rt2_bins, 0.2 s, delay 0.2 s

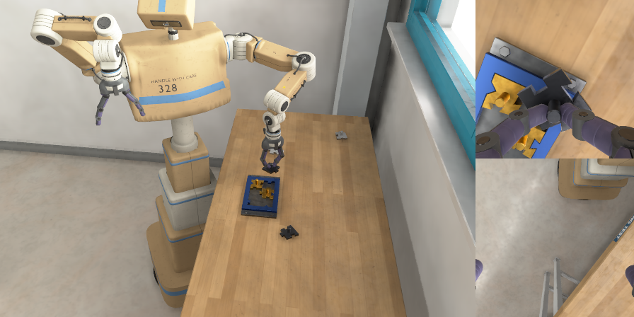R 304 -274 436, 0 0 -100, 0 100 0, 126, tips 0 -74 146, 0 74 147. L 356 278 95, 0 0 -100, 2 100 0, 6, tips 0 11 145, 0 -11 146. Base. Camera 1557 -345 1186, -73 29 -62, 37 93 -1

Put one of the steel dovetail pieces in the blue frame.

0 128 128 128 128 128 128 0 128 128 128 128 128 128 150 102 128 128 128 158 255 128 128 128 128 128 128 128 128 128
